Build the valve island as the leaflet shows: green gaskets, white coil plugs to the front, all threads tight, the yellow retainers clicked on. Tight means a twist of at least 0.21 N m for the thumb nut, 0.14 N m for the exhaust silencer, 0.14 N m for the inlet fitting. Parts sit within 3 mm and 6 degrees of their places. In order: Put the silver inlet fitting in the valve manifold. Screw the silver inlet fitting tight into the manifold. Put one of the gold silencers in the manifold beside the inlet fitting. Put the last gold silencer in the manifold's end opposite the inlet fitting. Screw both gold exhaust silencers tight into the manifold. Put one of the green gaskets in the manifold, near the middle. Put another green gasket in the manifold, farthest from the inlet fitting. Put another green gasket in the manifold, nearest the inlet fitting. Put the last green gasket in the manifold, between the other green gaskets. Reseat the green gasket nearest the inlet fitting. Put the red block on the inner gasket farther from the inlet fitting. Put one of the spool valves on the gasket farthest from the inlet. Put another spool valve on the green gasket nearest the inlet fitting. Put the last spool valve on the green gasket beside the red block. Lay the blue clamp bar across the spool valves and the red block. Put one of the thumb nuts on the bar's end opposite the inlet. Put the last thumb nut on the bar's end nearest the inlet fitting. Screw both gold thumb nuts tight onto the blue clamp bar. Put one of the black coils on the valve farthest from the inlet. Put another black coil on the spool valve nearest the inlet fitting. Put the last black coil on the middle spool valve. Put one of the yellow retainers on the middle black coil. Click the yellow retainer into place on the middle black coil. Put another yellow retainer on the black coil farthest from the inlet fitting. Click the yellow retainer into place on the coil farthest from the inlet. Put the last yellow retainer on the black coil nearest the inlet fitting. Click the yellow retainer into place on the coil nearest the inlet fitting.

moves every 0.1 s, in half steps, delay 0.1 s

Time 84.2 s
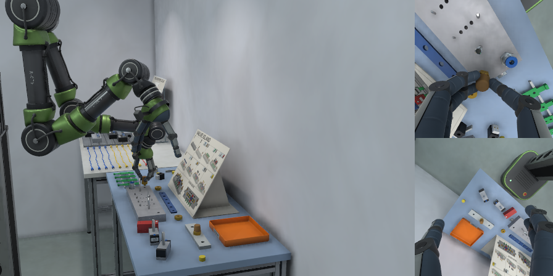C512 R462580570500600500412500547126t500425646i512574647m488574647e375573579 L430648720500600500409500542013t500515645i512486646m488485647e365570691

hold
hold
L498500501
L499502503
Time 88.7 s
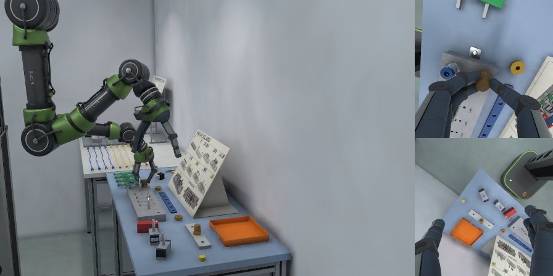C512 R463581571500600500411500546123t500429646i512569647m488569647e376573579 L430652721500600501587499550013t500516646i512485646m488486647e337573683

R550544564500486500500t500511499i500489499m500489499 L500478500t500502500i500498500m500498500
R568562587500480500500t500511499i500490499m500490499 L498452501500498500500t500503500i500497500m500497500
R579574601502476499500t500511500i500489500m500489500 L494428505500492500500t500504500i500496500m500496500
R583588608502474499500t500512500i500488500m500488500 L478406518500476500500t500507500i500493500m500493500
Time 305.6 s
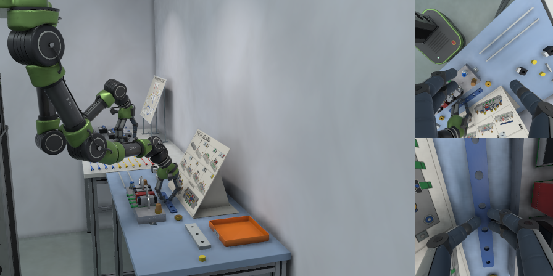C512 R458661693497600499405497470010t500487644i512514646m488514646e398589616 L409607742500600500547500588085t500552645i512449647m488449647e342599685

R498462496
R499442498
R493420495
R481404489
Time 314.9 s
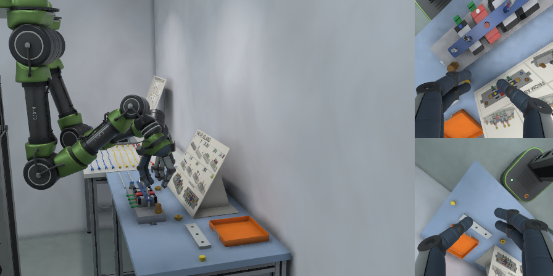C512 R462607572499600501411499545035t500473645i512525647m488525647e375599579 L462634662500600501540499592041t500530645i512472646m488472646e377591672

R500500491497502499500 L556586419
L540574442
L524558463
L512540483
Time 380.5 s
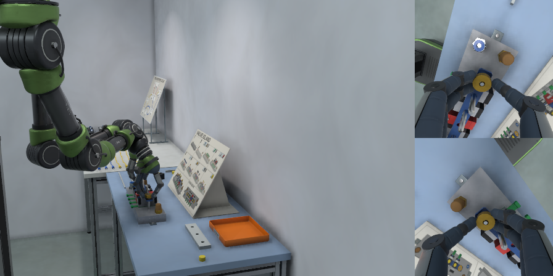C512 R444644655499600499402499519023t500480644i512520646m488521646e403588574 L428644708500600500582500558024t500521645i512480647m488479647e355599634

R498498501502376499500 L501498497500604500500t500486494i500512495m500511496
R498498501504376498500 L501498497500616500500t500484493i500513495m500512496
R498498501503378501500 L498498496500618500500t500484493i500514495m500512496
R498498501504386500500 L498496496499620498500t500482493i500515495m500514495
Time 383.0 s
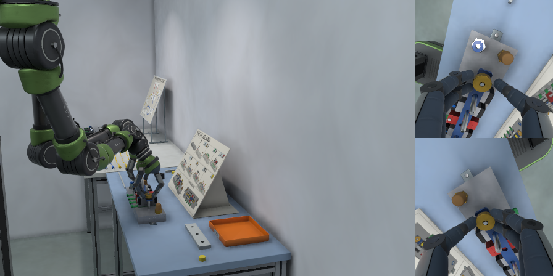C512 R444645655499600501404499530020t500482644i512519646m488518646e403587576 L427644708500600500580500560033t500525645i512476647m488475646e355599634

hold
Ri500486495
Rt500514494
Rt500514495m500487496
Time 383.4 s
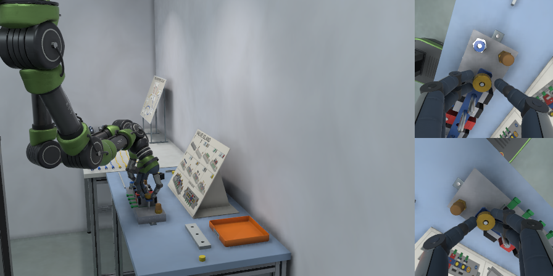C512 R444644654500600500411500546020t500482644i512519646m488519646e404585579 L427644708500600500580500561033t500526646i512475647m488475646e355599634

Rt500510497i500490497m500490497 Lt500495500i500504500m500504500
R499498498500498500500t500504499i500497499m500497499 Li500505500
R499498498500490500500t500499500i500501500m500501500 Lt500495500i500505500m500504500
R499498498500456500500t500498500i500502500m500502500 L499498498500502500500t500496500i500504500m500504500
R499498498500418500500t500497500i500503500m500503500 L499498498500508500500t500495498i500503499m500503499
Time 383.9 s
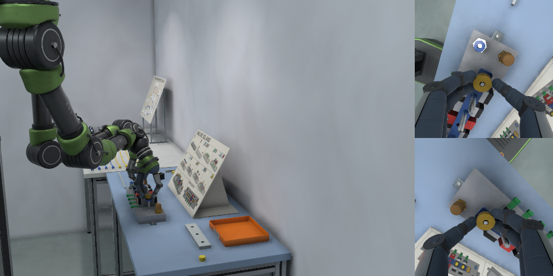C512 R444644654500600500410500544023t500480645i512521647m488520647e404585578 L427644708500600500580500561025t500521646i512480647m488479646e355599634

R499498498500390500500t500497500i500503500m500503500 L500498496500540500500t500488495i500509497m500508497
R499498498502380499500m500503500 L500498496500576500500t500484493i500513495m500512496
R498498501502378499500 L500498496500604500500t500485494i500512496m500510497
R498498501502378499500t500498500 L500496496500616500500t500484494i500513496m500511497
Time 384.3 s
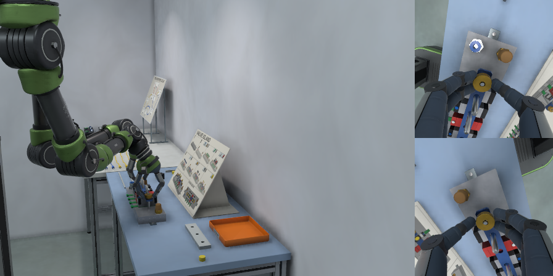C512 R444644655499600499402499482029t500477645i512524647m488523647e402591568 L428644708499600500593501536021t500519645i512481646m488481646e357599636

R498498501503378501500m500501500 L499496494499620498500
R498498501504386500500t500498501 L497496495499620498500
R497498499504420500500t500498501 L497496495497620499500t500490496i500509497m500507498
R499498498504458498500 L498496496497612499500t500490497m500506498
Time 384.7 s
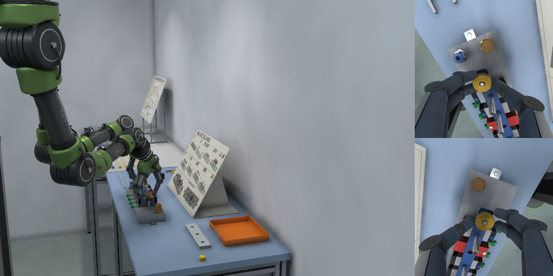C512 R444644655500600499437499422032t500475645i512524647m488524647e402593561 L427644707499600500594501466020t500519645i512481646m488481646e362598644

L498496496497580499500t500491497i500508497
hold
L498496496500512500500
hold
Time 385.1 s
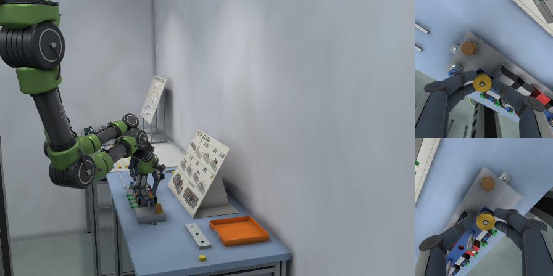C512 R444644655500600500447500416033t500474646i512524647m488525647e402594560 L427644707500600499571500429021t500519645i512481646m488481646e366598649

hold
R498498496501502502500t500505500i500496500m500496500 L499496498500498500500t500493498i500507498m500505499
Ri500495500m500495500 L499496498500490500500t500498499i500502499m500502499
Rt500506500i500495500m500495500 L499496498500458500500t500501500i500499500m500499500
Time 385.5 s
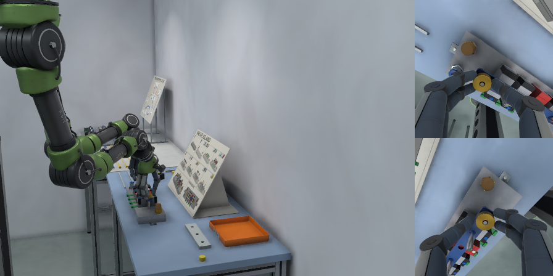C512 R444644655500600500446500416027t500478646i512522647m488522647e402594560 L427644707500600500572500430022t500519645i512480646m488481646e366598649

R499498498500508500500t500502500i500499500m500499500 L499498498502420499500t500502500i500498500m500498500
R498498496500542500500t500507498i500496499m500496499 L499498498502394499500t500503500i500496500m500497500
R500498496500580500500t500513495i500491497m500491497 L499498498502384499500t500503500
R500498496500608500500t500516493i500488496m500488496 L500498500500382500500
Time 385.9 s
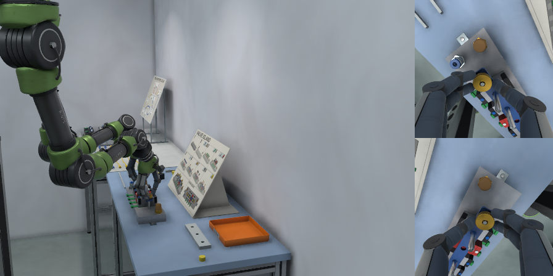C512 R444644655499600500430500429021t500480645i512518646m488520646e402593561 L427644707499600500597501477028t500522645i512477646m488477646e361599641

R501498497499618498500t500514494i500492497m500490496 L498498501502382499500t500502500m500499500
R500498496499622498500i500492497m500489496 L498498501502382499500t500502500i500499500m500499500
R500496496499624498500t500513496m500489497 L497498499504388498500m500499500
R498496496499624498500t500513495i500491497m500488496 L500496500504422498500t500502500m500499500
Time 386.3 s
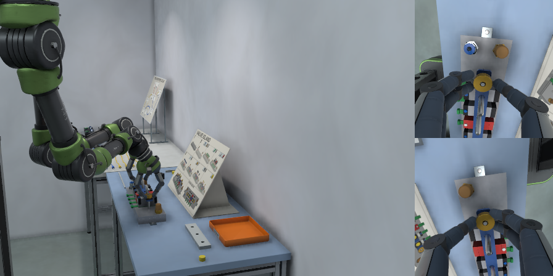C512 R444645655499600501400499493020t500482644i512517646m488520646e402590570 L427644708499600499589501546031t500525645i512476646m488476646e356599635

R498496496497618499500t500514495 L501498497502460499500
R500496496497582499500 Lm500499500
hold
R501496497500512500500t500513495
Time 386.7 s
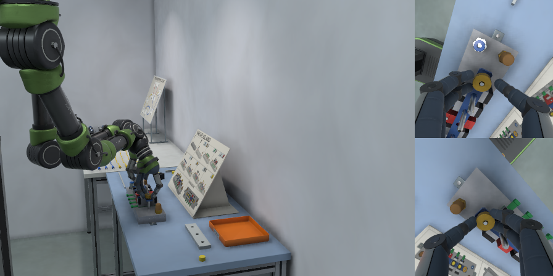C512 R444644654500600500411500546020t500482645i512518646m488520646e404585579 L428644708500600499579500561033t500526645i512476646m488475646e355599634

hold
Rt500512496
Rt500509497i500493498m500491497 Lt500497500i500504500m500504500
R499498498500498500500t500503499i500498499m500497499 Lt500496500
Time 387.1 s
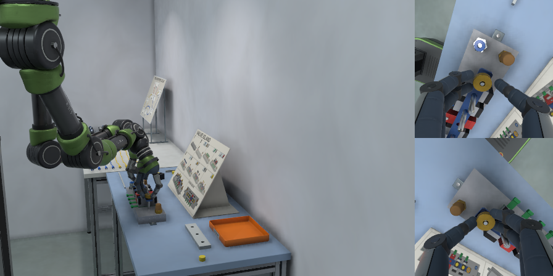C512 R444644654500600500411499547020t500482645i512518646m488520646e404585579 L427644708500600500579500561033t500526645i512476646m488476646e355599634

R499498498500490500500t500499500i500501500m500501500 Li500504500m500504500
R499498498500456500500t500498500i500502500m500502500 L499498498502502499500t500496500i500504500m500504500
R500498500502418499500t500497500i500503500m500503500 L499498498502510499500t500496500i500499500m500504500
R500498500502390499500t500497500i500503500m500504500 L498498496500540500500t500498499i500502499m500502499
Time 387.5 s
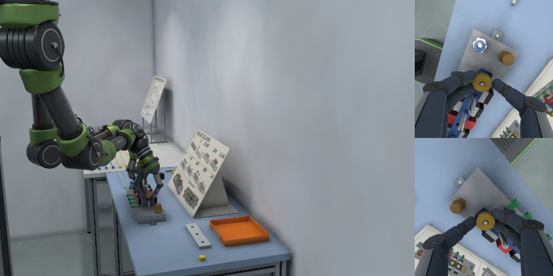C512 R444644655499600500404499526025t500479645i512521646m488522646e403587576 L428644708500600500580500559024t500521645i512479647m488480647e355599634

R500498500502380499500t500497500m500502500 L500498496500576500500t500491496i500509497m500507497
R500498500502378499500i500502500 L500498496500604500500t500488495i500512496m500510496
R498498501502378499500t500498500i500502500 L501498497500616500500t500490496i500509497m500507498
R496498500502378499500t500498500 L500496496500620500500t500487495i500511496m500509497
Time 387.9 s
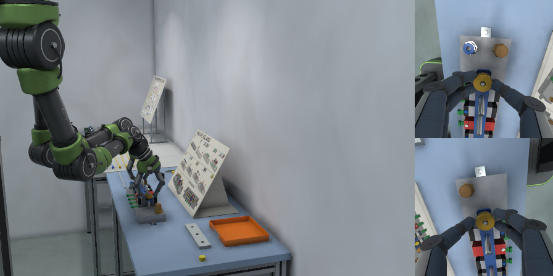C512 R444644655499600499410499455031t500476645i512523646m488524646e402592565 L427644707499600500599501511020t500519644i512481646m488483645e358599637

R497498499504386498500 L500496496499620498500
R499498498504420498500i500501500 L498496496499620498500t500485494i500514495m500511496
L498496496499612498500t500484494m500512496
R499498498503488501500t500499500 L498496496500580500500t500483492i500516494m500514495
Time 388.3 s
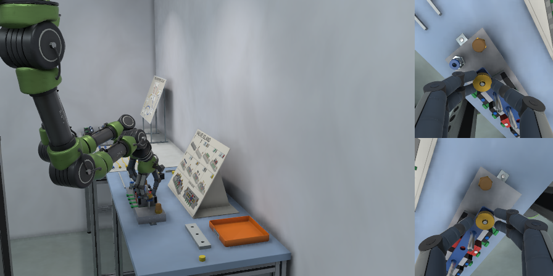C512 R444644655500600500445500416033t500475645i512524646m488524646e402594560 L427644707500600501582500443019t500518643i512481646m488483645e364598646

Lt500482492i500517494
hold
R498498496500500500500 Lt500483493
hold
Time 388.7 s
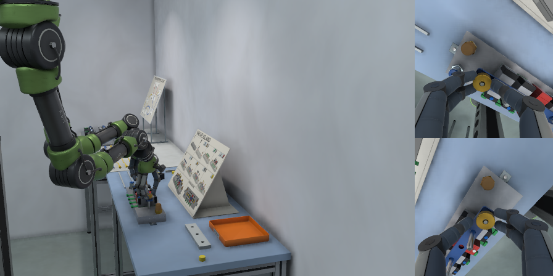C512 R444644655500600500446500416034t500474645i512525646m488524646e402594560 L427644707500600500571501429018t500517643i512481646m488483645e366598648

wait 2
Rt500504500i500496500m500495500 L499496498500498500500t500492497i500508498m500507498
R499500498500502500500 L499496498500490500500t500499500i500500501m500501500
Rt500504500i500496500 L500496500500458500500t500501500i500499500m500499500
R499498498500508500500t500504500i500496500m500496500 L500498500500422500500t500502500i500498500m500497500
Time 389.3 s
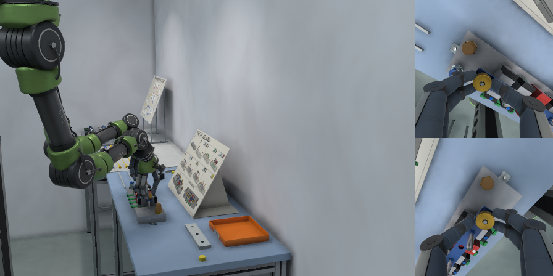C512 R444644655500600500445500416027t500478645i512521646m488521647e402594560 L427644707499600500576501435022t500519644i512479647m488481646e365598648

R500498496500540500500t500502500i500499500m500498500 L500498500500394500500t500502499i500498499
R500498496500578500500t500509497i500493498m500492498 L499498498502384499500
R500500496499608498500t500514494i500490496m500488495 L500498500502382499500
R501500497499620498500t500511495i500492497m500490496 L498498501502382499500
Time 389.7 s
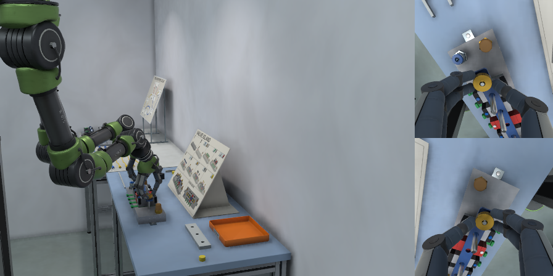C512 R444644655499600500419499441020t500481644i512518646m488518646e401593563 L427644707498600500600501495026t500521643i512478646m488479646e359599639

R500498496499624498500t500510496i500494498m500492497 L498498501502384499500
R500496496500624500500t500511496i500493498m500491497 L497498499504390498500t500502501i500499500m500498500
R500496496499622498500t500514495i500490497m500488496 L499498498504422498500
R500496496499616498500t500515494
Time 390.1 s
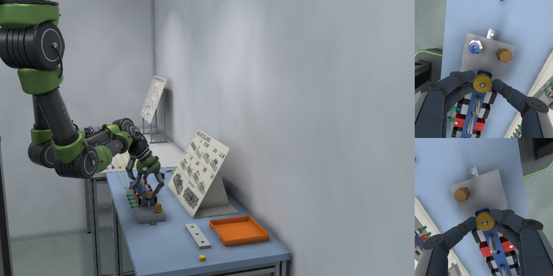C512 R444645655499600500401499512019t500482644i512518645m488518646e403588573 L427644708499600500583501556028t500522644i512477646m488478646e355599634

R500496496499582498500t500515494i500488496m500486495 Lt500501501i500499501
Lt500502501
Rt500516493i500486495m500484494
R501496497500502500500 Lm500499500
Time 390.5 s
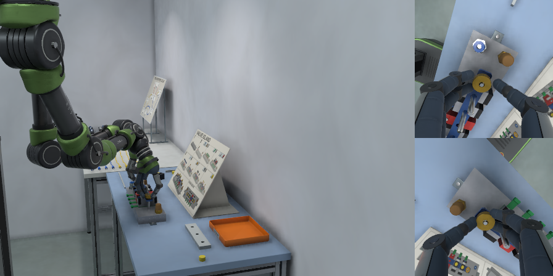C512 R444645654500600500411500546019t500482644i512518645m488519646e404585579 L427644708500600500580500561031t500524645i512476647m488477646e355599634

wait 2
R499498498 Lt500501501m500499501
Li500499500
hold
Rt500515494m500485495 Lt500501500
R499498498500500500500
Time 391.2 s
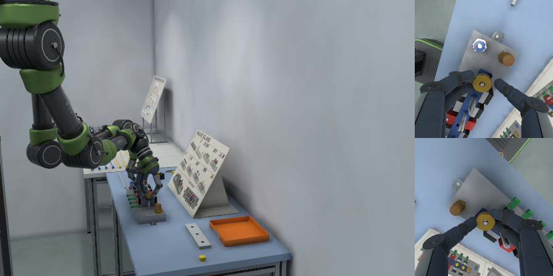C512 R444645654500600500412500547019t500482644i512518645m488518646e404584580 L427644708499600500580500560034t500526646i512475647m488475647e355599634

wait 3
Ri500487496 Lt500499500i500501500m500501500
R501498497500498500500t500507498i500494498m500493498 Lt500495500i500505500m500506500
R501496497500490500500t500499500i500501500m500500501 L500498496
R501496497500456500500t500498500i500502500m500502500 L500498496500502500500t500495500i500505500m500506500
R499498498502418499500t500497500i500502500m500503500 L500498496500508500500t500498499i500501499m500502499
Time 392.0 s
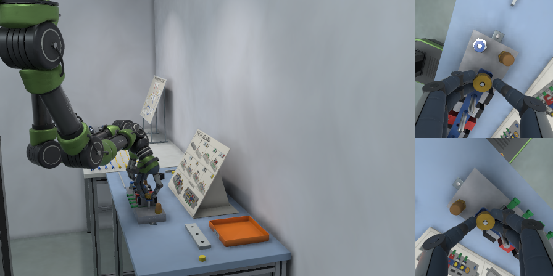C512 R444644655499600500408499540022t500480644i512520646m488520647e404585579 L427644708499600500580500560025t500521646i512479647m488479647e355599634

R499498498502390499500i500502500 L501498497500540500500t500492497i500506498m500507497
R499498498502380499500t500498500 L500498496499576498500t500490496i500508498m500509497
R500498500501378497500 L500498496499604498500t500490496i500508498
R498500501502378499500 L500498496499616498500t500489496i500508498m500509497
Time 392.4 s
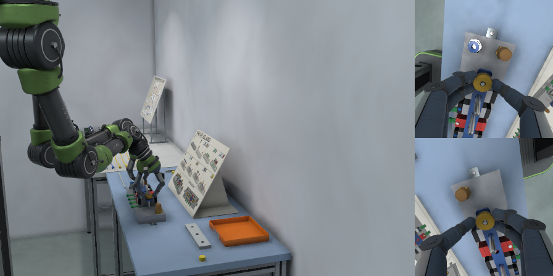C512 R444644655499600499404499473027t500478644i512522646m488522646e402591568 L427644707499600500596501528021t500519644i512481646m488481646e357599636

R496500500502378499500t500499500i500501500m500502500 L500496496499618498500t500488496i500509497m500510497
R497498499502386499500i500502500 L500496496499620498500
R499498498504420498500t500498501m500502500 L500496496499620498500
Rt500498501 L498496496499614498500
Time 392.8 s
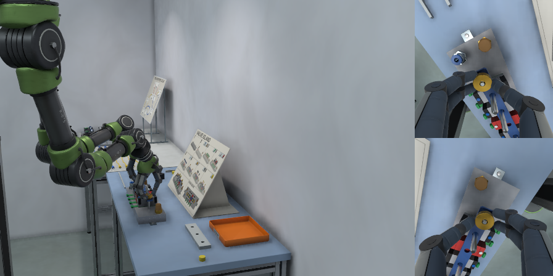C512 R444644655500600499441499419029t500477644i512523646m488524646e402593561 L427644707499600500591500458020t500518644i512481646m488481646e362598644

R499498498503488501500t500498501i500501500m500501500 L498496496499580498500
Rt500498501 Lt500487495i500511496m500512496
Lt500486495i500512496m500513496
R500498496500500500500i500501500
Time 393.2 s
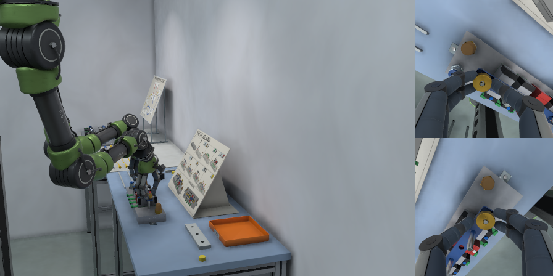C512 R444644656500600500446500416032t500475645i512524646m488524646e402594560 L427644707500600500571500429020t500518644i512481646m488481646e366598649

Ri500501501 Lt500487495
Li500511496
Rt500504500i500497500m500496500 Lt500491497i500508498m500509497
Rt500505500i500495500m500495500 L501496497500498500500t500497499i500503499m500503499
Rt500505500i500495500 L501496497500490500500t500501500i500499500m500499500
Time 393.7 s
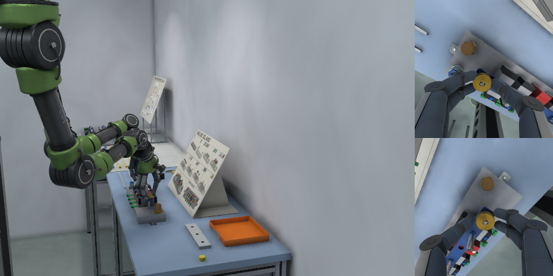C512 R444644655500600500446500416028t500477646i512523647m488522647e402594560 L427644707500600500571500429021t500518644i512481646m488481646e366598649

R499498498500502500500t500504500i500495500m500496500 L499498498500458500500t500502500i500498500m500498500
R499498498500510500500t500506498i500496499m500496499 L499498498503420501500t500503500i500497500m500498500
R499498498500542500500t500512495i500491497m500491497 L499498498501394502500t500504500i500497500m500498500
R498498496500578500500t500515494i500489496m500488496 L499498498502384499500t500503500i500497500
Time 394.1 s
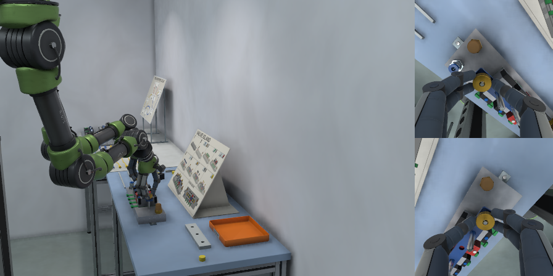C512 R444644655500600500440500420021t500481645i512520647m488520646e402593561 L428644707499600500592501460027t500521645i512478646m488478647e362598644

R498498496500606500500t500512495m500490496 L498498501502382499500
R500498496499618498500t500513495m500489496 L496500502502382499500t500502500m500498500
R500498496499624498500m500490497 L498498501502382499500
R500498496499624498500 L498498501502388499500t500502501
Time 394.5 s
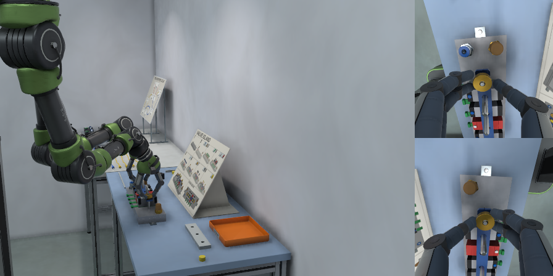C512 R444645655499600500403499475020t500482645i512519646m488518646e402591568 L427644708499600499595501530031t500524645i512476646m488476647e357599636

R498498496499624498500i500490497 L500496500504422498500
R498498496499616498500 L499498498504460498500i500499500
R500496496499582498500 Lt500501500
R500496496499542498500
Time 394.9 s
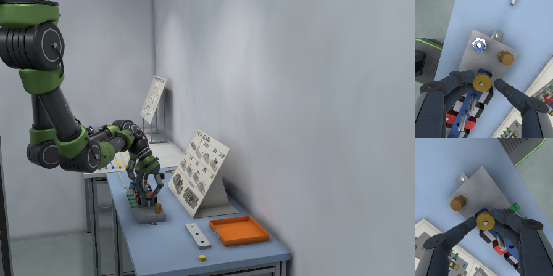C512 R444645654500600500409500541020t500482644i512519646m488519646e404585578 L427644708500600500579500561033t500525646i512475646m488475647e355599634

hold
hold
R499498498t500511496
Ri500490497
hold
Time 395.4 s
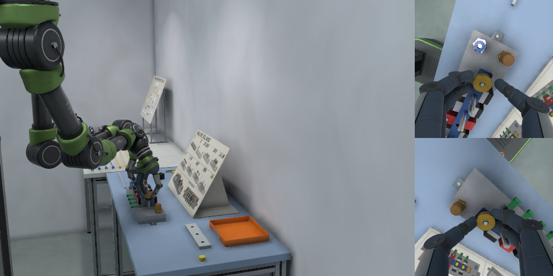C512 R444645654500600500411500546020t500482644i512519646m488519646e404585579 L427644708500600500579500561034t500526645i512475646m488475647e355599634

Rt500508498i500493498m500492498 Lt500496500i500504500m500505500
R499498498500498500500t500503499i500498499m500497499 Lt500495500m500506500
R499498498500490500500t500499500i500501500m500501500 L501498497i500504500
R499498498500456500500t500498500i500502500m500502500 L501498497500502500500t500495500i500504500m500504500
R499498498500418500500t500497500i500503500m500503500 L501498497500508500500t500498500i500501500m500503499
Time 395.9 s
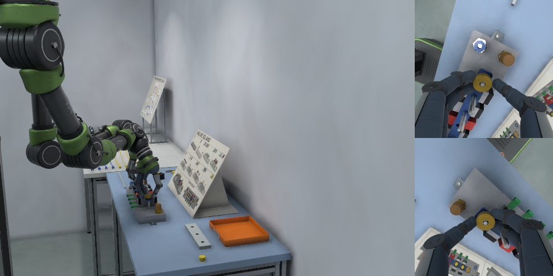C512 R444644655500600500410500543023t500481645i512521647m488520646e404585578 L427644708500600500580500561025t500521645i512479646m488479647e355599634

R499498498500390500500t500497500i500503500m500504500 L499498498500540500500t500492497i500506498m500508497
R499498498500382500500 L500498496500576500500t500487494i500510496m500513495
R500498500502380499500t500498500 L500498496500604500500i500511496
R498500501502380499500t500498500i500501500 L500496496500616500500t500487495
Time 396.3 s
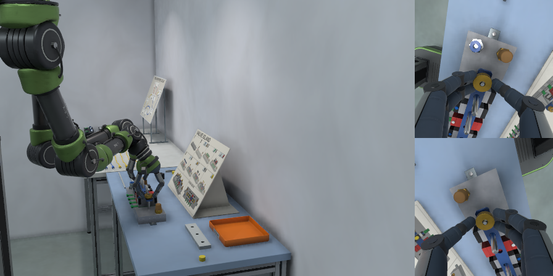C512 R444644655499600499402499482029t500477645i512524647m488524647e402591568 L428645707499600500593501536021t500519644i512481646m488482646e357599636

R498498501503378501500t500497500i500501500m500501500 L498496496499620498500
R497498499503384501500 L498496496499620498500t500489496i500509497m500509497
R499498498504420500500 L498496496499620498500t500488496m500510497
R499498498504458498500 L498496496500612500500t500486494i500511496m500512496
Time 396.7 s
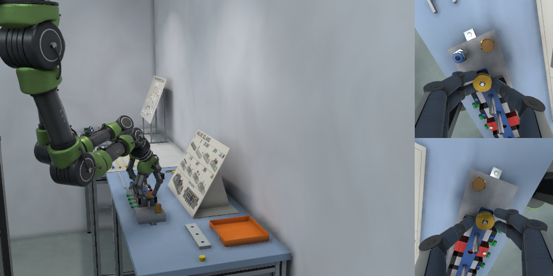C512 R444644655500600499438499422033t500475645i512524647m488525647e402593561 L427645707500600500594500466020t500519644i512481646m488482646e362598644

R499498498502488499500 L498496496500580500500t500484494i500513496m500513496
Lt500483493i500514495m500514495
hold
L501496497498502501500t500484493
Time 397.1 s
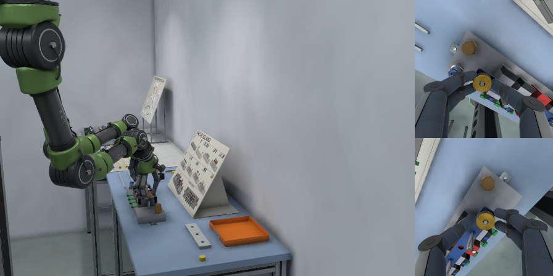C512 R444644655500600500446500416033t500474645i512525647m488525647e402594560 L427645707500600500571500429020t500518644i512481646m488482646e366598648

Lt500490496i500509497m500510497
Lm500509497
Rt500503500i500496500m500496500 Lt500492498i500507498m500508498
Rt500504500i500495500m500495500 L499496498502498499500t500497499i500503499m500503499
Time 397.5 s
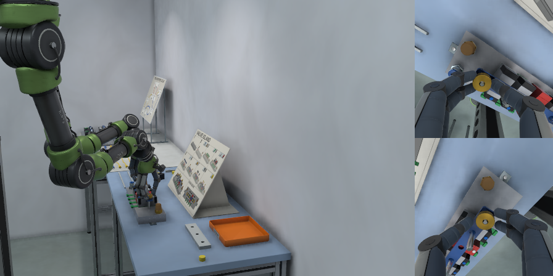C512 R444644655500600500446500416033t500474645i512524647m488525647e402594560 L427645707499600500571500429021t500519644i512480646m488481646e366598649

Ri500495500m500495500 L499496498502490499500t500501500i500499500m500499500
R499500498500502500500t500504501i500496500m500495500 L500496500502456499500t500502500i500498500m500498500
R499500498500510500500t500499500i500499500m500499500 L500498500500420500500t500503500i500497500m500497500
R498500496500542500500t500505498i500495498m500496498 L500498500500394500500
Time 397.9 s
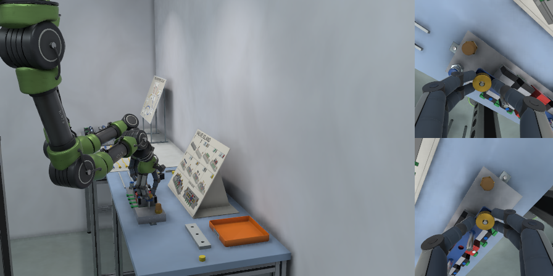C512 R444644655500600500445500416024t500479645i512520647m488520647e402593560 L428644707500600500580500440025t500521644i512479646m488479647e364598646

R500498496500578500500t500511495i500490496m500491496 L499498498500386500500i500499500
R500498496500606500500t500517493i500486495m500487495 L499498498502382499500m500499500
R501498497500618500500t500519492i500486495m500485495 L497498499502382499500t500502500i500499500m500498499
R501498497500622500500t500520492i500485495m500484495 L497498499502382499500t500502501m500498500
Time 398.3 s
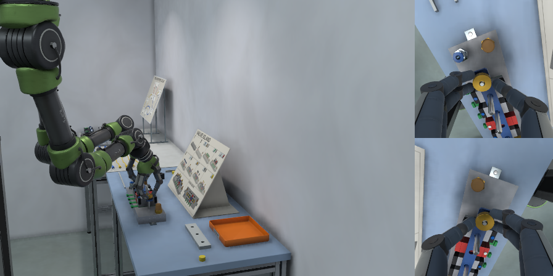C512 R444645655499600500414499449020t500480644i512517645m488518646e401592565 L428644707499600499600501504028t500523644i512477646m488477647e358599638

R500496496499624498500t500518493i500487496m500485495 L498498501502390499500t500503501
R498496496499624498500t500518493i500486495m500483494 L500498500504422498500i500499501
R498496496499618498500
R501496497499582498500t500515494i500488496m500485495 L501498497502488499500
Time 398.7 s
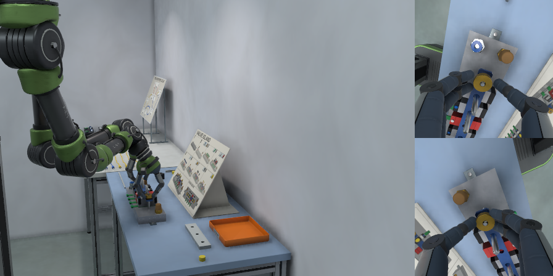C512 R444645654499600500402499521019t500481644i512517646m488519646e403586576 L427644708500600500581500559033t500525645i512476646m488476647e355599634

R501496497499542498500t500516494
Ri500487495m500484494
hold
Rt500515494
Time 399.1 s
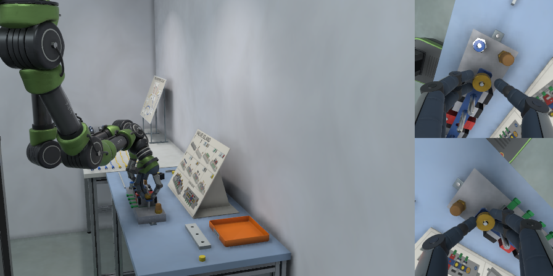C512 R444645654500600500411500546020t500482644i512517646m488519646e404585579 L428644708500600500579500561033t500526645i512475647m488476647e355599634

R499498498500500500500i500487495m500485494
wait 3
R501498497500496500500t500513495i500489496m500487495 Lt500498500i500503500m500503500
R502496499500488500500t500505499i500496499m500494499 L499498498500502500500t500495500i500506500m500505500
R502496499501454502500t500499500i500501500m500501500 Lm500505500
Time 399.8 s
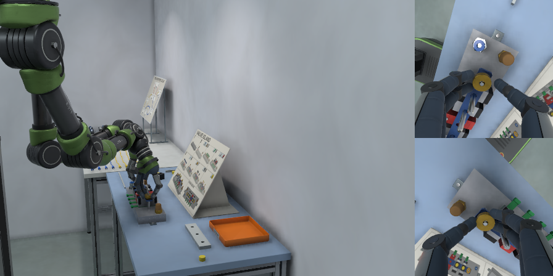C512 R444645654500600499411500545020t500481644i512518646m488519646e404585579 L428644708500600500580500560029t500524645i512478647m488478647e355599634

R500498500501418502500t500498500i500501500m500502500 L498498496500508500500t500495500i500505500m500505500
R500498500501390502500t500497500i500502500m500503500 L498498496500540500500t500498499i500503499m500502499
R500498500502380499500m500503500 L500498496500576500500t500493497i500508497m500506498
R500498500502378499500t500498500 L501500497500604500500t500490496i500510496m500508497
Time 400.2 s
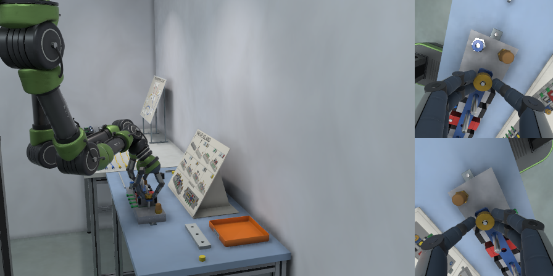C512 R444644655499600499400499491026t500478644i512521646m488522646e402589571 L427644707499600500590501543022t500520645i512480647m488482646e356599635

R498500501502378499500t500499500i500501500 L501498497500616500500t500489495i500510496m500508497
R496500500502378499500t500499500i500503500 L500498496499620498500t500487495i500512496m500509497
R497498499504384500500t500498501i500503500m500501500 L500498496499620498500t500487495m500510497
R499498498504420500500i500503500 L498498496499620498500t500486494i500513495m500511496
